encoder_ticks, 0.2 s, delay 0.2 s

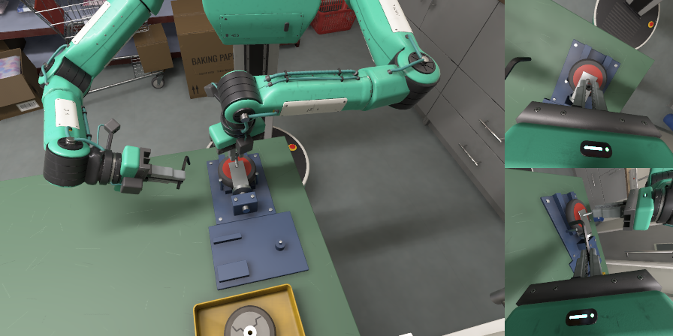R joints 47 46 -41 88 -62 82 -154, 599 -211 134, -14 86 -48, 6 49 87, 5. L joints 78 8 -80 88 89 -96 105, 521 -85 112, -18 -6 -98, -42 91 2, 12. Torso joints 653. Base. Camera 982 -71 673, -60 3 -80, 5 100 1
2580,2575,1587,3048,1346,2982,301,5,2937,2139,1135,3052,3057,959,3239,12,653,0,0,2048

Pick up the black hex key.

2580,2575,1587,3048,1346,2982,301,0,2933,2139,1133,3052,3053,962,3239,0,653,0,0,2048
